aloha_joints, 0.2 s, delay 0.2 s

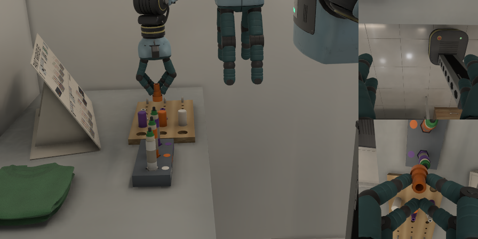R joints 92 41 -101 105 -91 80 -123, 453 -140 185, -1 0 -100, 99 11 -1, 15, tips 19 -14 131, 19 17 131, -19 7 129, -19 -5 129. L joints 114 97 -82 132 -70 115 -51, 293 361 377, 0 0 -100, 0 -100 0, 112, tips 19 66 131, 19 -66 131, -19 -66 131, -19 66 131. Torso joints 791. Base. Camera 362 1048 560, 3 -93 -37, -100 -2 -4
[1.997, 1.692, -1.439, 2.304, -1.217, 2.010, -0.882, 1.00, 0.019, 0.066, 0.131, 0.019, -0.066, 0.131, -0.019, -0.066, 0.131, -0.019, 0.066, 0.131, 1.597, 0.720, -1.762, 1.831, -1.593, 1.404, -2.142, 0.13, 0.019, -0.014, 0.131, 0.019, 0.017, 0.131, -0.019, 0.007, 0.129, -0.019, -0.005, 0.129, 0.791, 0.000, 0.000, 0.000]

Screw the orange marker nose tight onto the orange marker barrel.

[1.999, 1.691, -1.438, 2.305, -1.213, 2.012, -0.880, 1.00, 0.019, 0.066, 0.131, 0.019, -0.066, 0.131, -0.019, -0.066, 0.131, -0.019, 0.066, 0.131, 1.584, 0.480, -1.755, 1.644, -1.568, 1.391, -2.295, 0.00, 0.019, -0.007, 0.128, 0.019, 0.004, 0.126, -0.019, 0.001, 0.126, -0.019, 0.002, 0.126, 0.790, 0.000, 0.000, 0.000]
